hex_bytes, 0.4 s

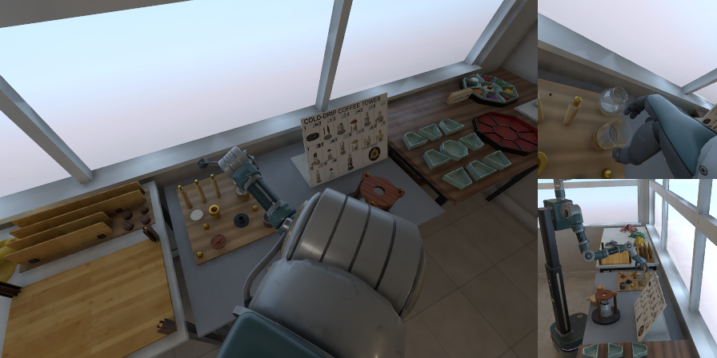R -106 696 539, 0 100 0, 3 0 100, 64, tips 15 7 124, 24 86 125, 6 87 125, -10 40 66, -21 40 60. Base. Head -61 53. Camera 844, 0 80 60, 100 0 0

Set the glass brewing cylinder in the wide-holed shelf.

8098029248008008007638028428007FF7A98007FF7A9801800800800800800800800800800800800
